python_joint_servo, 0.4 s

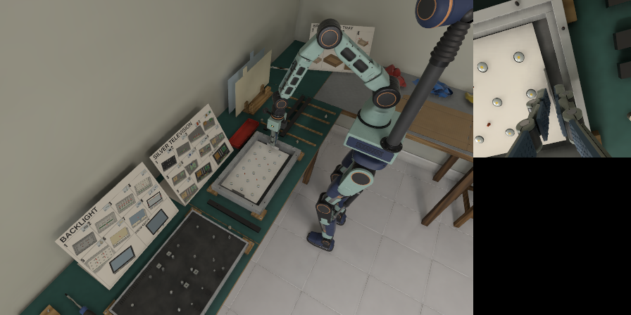R joints -16 48 9 113 -18 20 39, 433 180 52, 0 1 -100, 1 -100 -1, 10. Torso joints 445. Base. Camera 8 1225 1226, 35 -55 -76, -84 -54 0
arm.servo_j([-0.280, 0.833, 0.159, 1.967, -0.310, 0.358, 0.672])
arm.gripper.move(0.010)
torso.move(0.445)
base.move(0.000, 0.000, 0.000)

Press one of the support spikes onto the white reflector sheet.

arm.servo_j([0.012, 0.703, 0.255, 2.133, -0.328, 0.375, 0.541])
arm.gripper.move(0.024)
